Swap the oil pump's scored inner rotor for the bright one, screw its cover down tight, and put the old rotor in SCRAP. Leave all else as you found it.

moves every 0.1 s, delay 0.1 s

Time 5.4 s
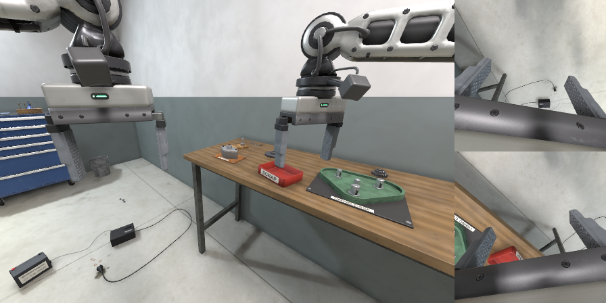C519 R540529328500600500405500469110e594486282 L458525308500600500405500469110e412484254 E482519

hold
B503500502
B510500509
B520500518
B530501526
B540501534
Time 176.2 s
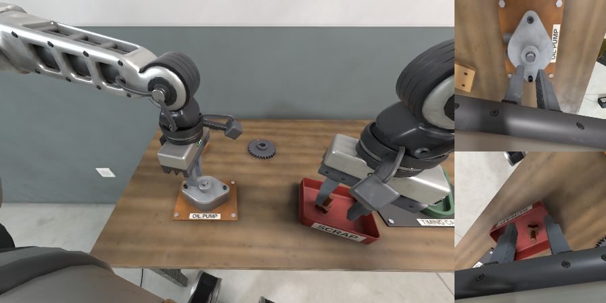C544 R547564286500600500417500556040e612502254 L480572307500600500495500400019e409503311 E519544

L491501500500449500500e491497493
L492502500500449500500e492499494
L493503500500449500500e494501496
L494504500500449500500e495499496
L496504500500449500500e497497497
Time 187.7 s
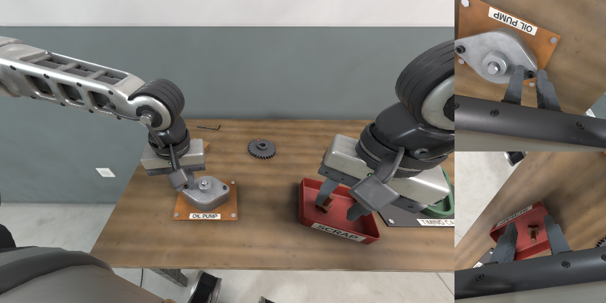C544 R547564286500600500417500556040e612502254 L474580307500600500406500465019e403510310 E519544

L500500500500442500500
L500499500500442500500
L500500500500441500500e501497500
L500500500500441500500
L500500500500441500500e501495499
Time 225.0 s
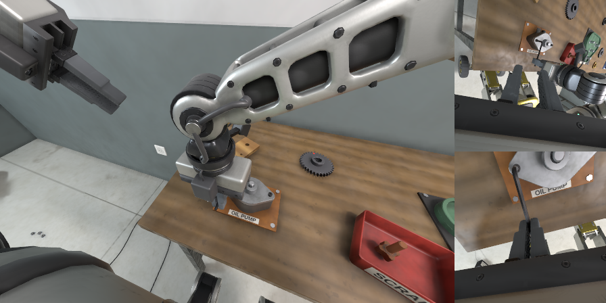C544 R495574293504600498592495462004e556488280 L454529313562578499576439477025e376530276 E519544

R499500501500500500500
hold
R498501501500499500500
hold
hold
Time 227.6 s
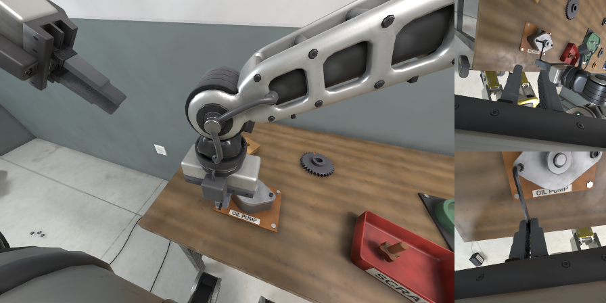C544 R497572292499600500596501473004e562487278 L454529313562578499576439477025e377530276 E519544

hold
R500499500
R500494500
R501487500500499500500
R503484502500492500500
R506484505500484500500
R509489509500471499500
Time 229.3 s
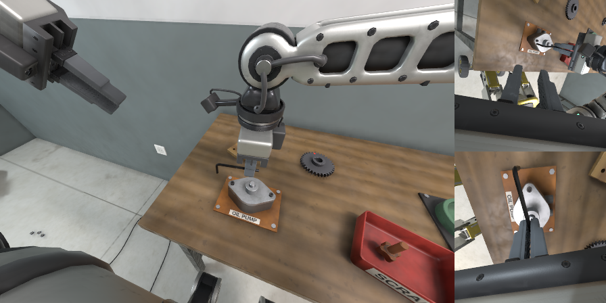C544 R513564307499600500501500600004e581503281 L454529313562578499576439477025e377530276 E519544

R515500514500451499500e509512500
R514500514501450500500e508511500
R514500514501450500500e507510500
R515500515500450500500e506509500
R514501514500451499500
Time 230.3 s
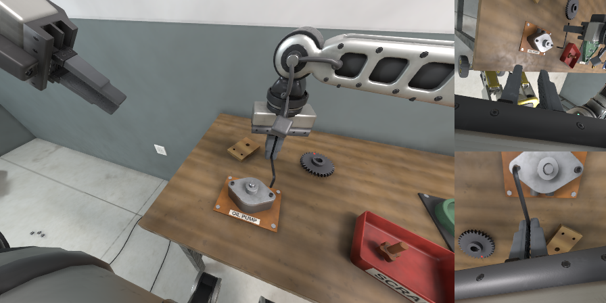C544 R526568320500600500400500507004e587515281 L454529313562578499576439477025e377530276 E519544

R500511500
R500506500
hold
hold
hold
R500500499501500499500
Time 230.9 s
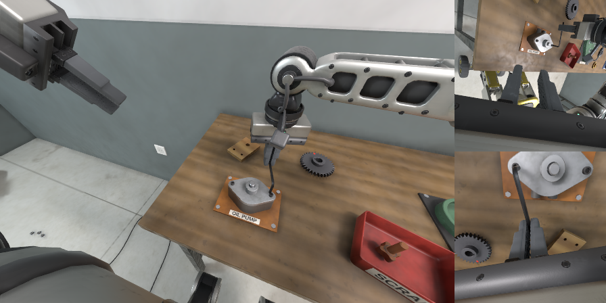C544 R526572320500600500400500507004e587516282 L454529313562578499576439477025e377530276 E519544

R501500499501500498500
R502499499501500497500
hold
R501501499500499498500
R500502500
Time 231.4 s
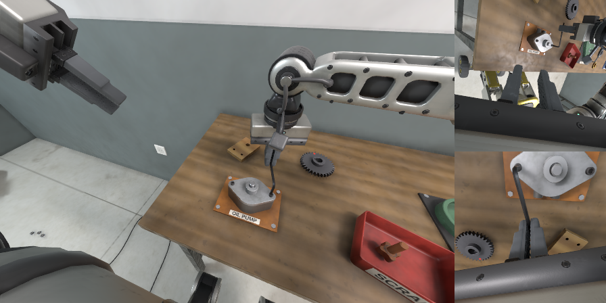C544 R526572319504600501400504506004e587515282 L454529313562578499576439477025e377530276 E519544

R500502500500500500500
R500502500
R500502500
R500503500
R500504500
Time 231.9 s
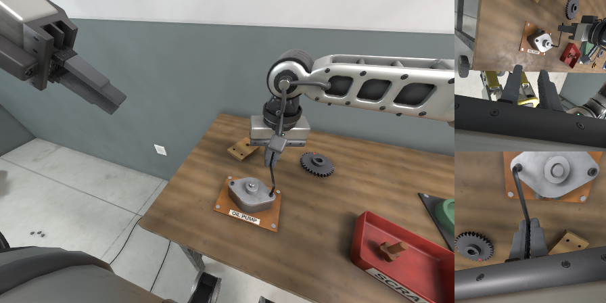C544 R526573319504600501400504506004e586516282 L454529313562578499576439477025e377530276 E519544

hold
hold
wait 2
R502501499500504500500
R505501499500508500500
R509501498500513500500
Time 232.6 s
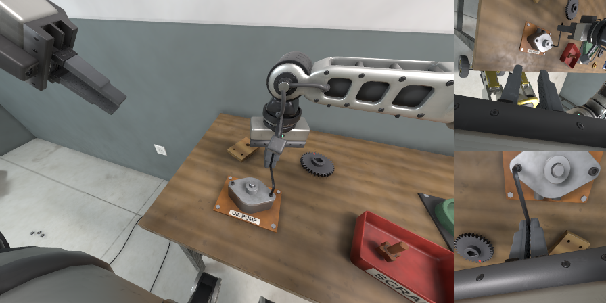C544 R527574319504600501401504511004e587516281 L454529313562578499576439477025e377530276 E519544

R512501496500519500500
R514501494500524499500
R516501492500528499500
R516501489500530500500
R515501487499530500500e515496489
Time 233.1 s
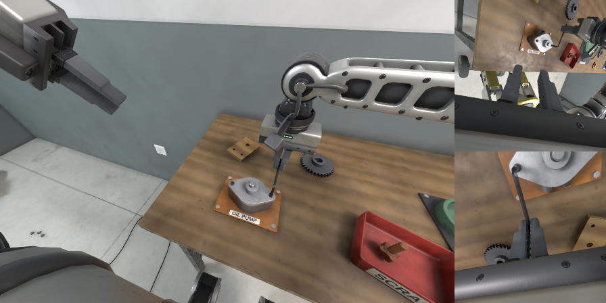C544 R534574317504600500413503550004e594515277 L454529313562578499576439477025e377530276 E519544

R514501485499530500500e512494490
R512501483499529500500
R510501481498529500500
R508501480498530500500
R505501478498530500500
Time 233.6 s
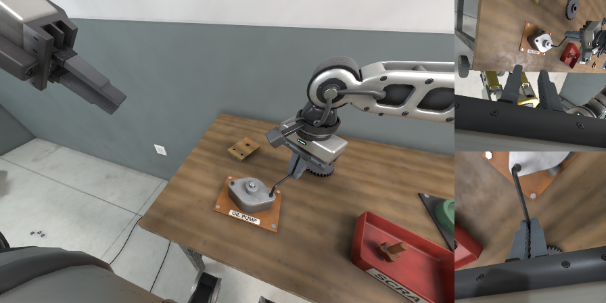C544 R541574310503600499452503587004e601513271 L454529313562578499576439477025e377530276 E519544

R503501478498529501500
R501501477498529501500
R498501476498529501500
R495501476498529501500e505494493
R493501476498529501500
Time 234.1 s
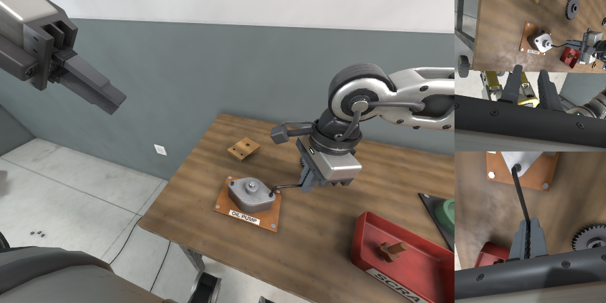C544 R543574300502600498504502600004e605511266 L454529313562578499576439477025e377530276 E519544

R490501477498529502500
R487501477498529502500
R484501478498529502500
R482501479498529502500
R479501481498529503500
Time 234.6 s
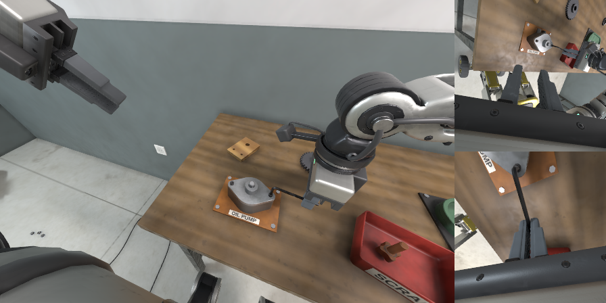C544 R540574291501600498555502583004e605508265 L454529313562578499576439477025e376530276 E519544

R477501483498529503500e492493506
R475501486499528503500e489491508
R474501488499528503500e487493509
R472501491499528504500e486494510
R471501493499528504500
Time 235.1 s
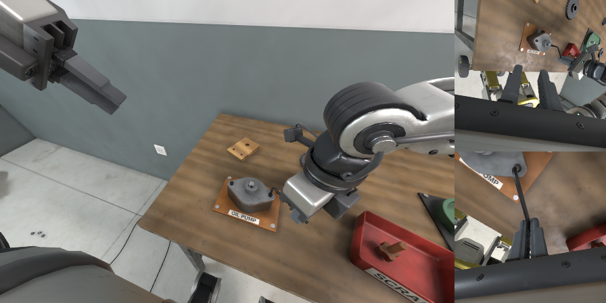C544 R532574285499600498590502543004e600503268 L454529313562578499576439477025e376530276 E519544

R471501496500527504500
R471500499500526504500
R472500502500524504500
R473500504501522504500
R475500505501519504500
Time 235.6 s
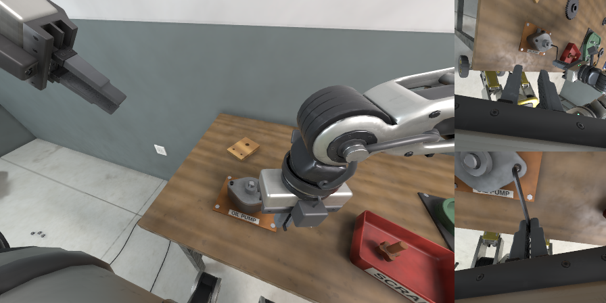C544 R523574283499600498600501495004e592500273 L454529313562578499576439477025e376530276 E519544

R476500507501517504500
R478500507502514504500
R480500508502512505500
R481500508502510505500
R482500508502508504500
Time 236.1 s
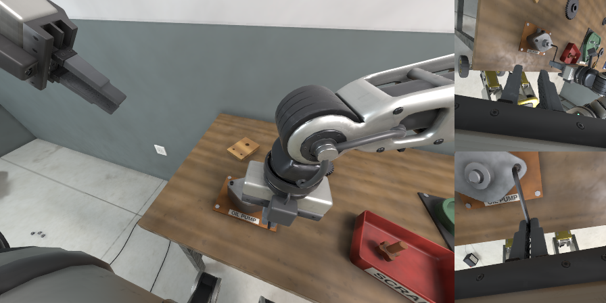C544 R519574284498600499595501468004e587499276 L454529313562578499576439477025e376530276 E519544

R484500508502505504500
hold
hold
hold
R486500508502502504500
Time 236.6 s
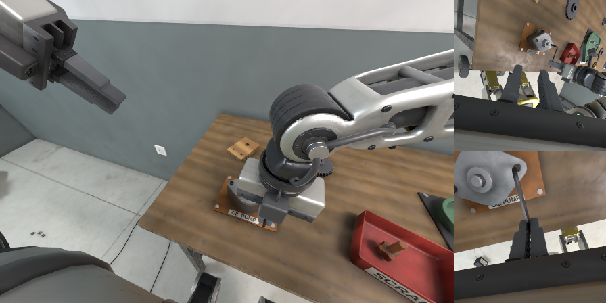C544 R518574285499600499593501462004e586498276 L454529313562578499576439477025e376530276 E519544

R484500508502504504500
R484500509502504504500
R484500509502504505500
R484500510503504505500
R483500510503504504500
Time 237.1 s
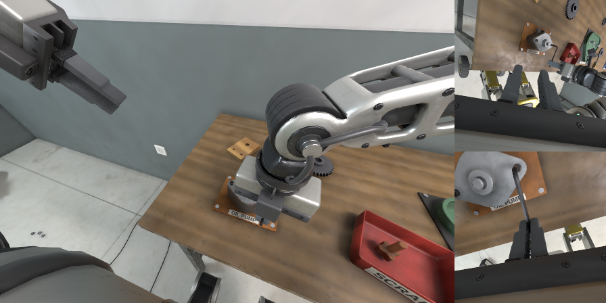C544 R516574285499600499590501455004e585498277 L454529313562578499576439477025e376530276 E519544

R483500511502504504500
R484500511503503504500
R484500511503503505500
R483500512503503505500
R483500513503503505500
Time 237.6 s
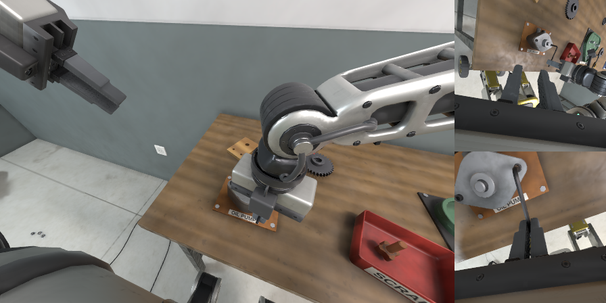C544 R515574286499600498586500449004e583497278 L454529313562578500576439477025e376530276 E519544

R483500513503503505500
R498500501500500500500
hold
hold
hold
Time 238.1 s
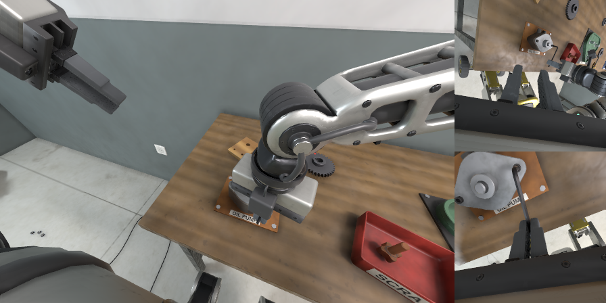C544 R516574285500600498585499448004e584497277 L454529313562578499576439477025e377530276 E519544

hold
R497500502
R497500502
R498500502500498501500
R499500501501496502500
R501500500502492503500
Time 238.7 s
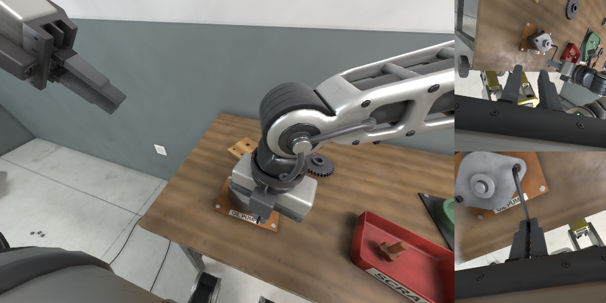C544 R516574285499600498586500450004e584497277 L454529313562578499576439477025e377530276 E519544

R503500499502487504500
R503500498502487504500
R502500499501490503500
hold
R499500501501496501500
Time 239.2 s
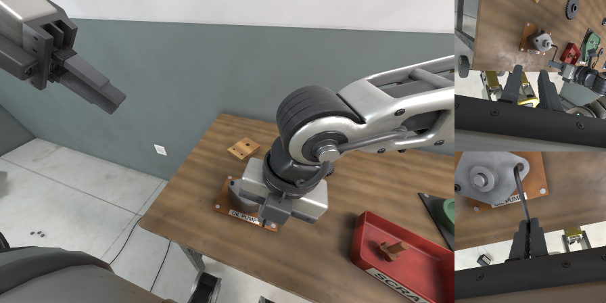C544 R518574284495600500593504463004e589499275 L454529313562578499576439477025e377530276 E519544

R498500501501498501500
R497500502501499500500
R496499502500501500500
R496499502500502501500
R496497502
